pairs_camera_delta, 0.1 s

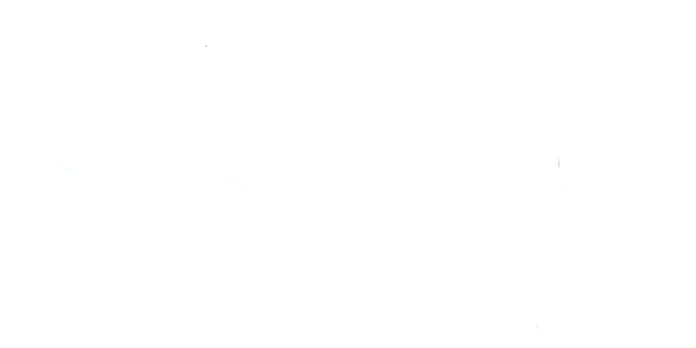R -20 233 582, 30 -91 27, 93 22 -30, 116. L 79 -154 714, 97 21 14, -17 95 -27, 15. Camera 2002, -1 -22 -98

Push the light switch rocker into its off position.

R: position x=+0 y=+1 z=+0 rotation rx=+0.0 ry=+0.1 rz=-0.1 | L: position x=+18 y=+36 z=+36 rotation rx=+0.5 ry=-4.3 rz=-7.2 grip=-15
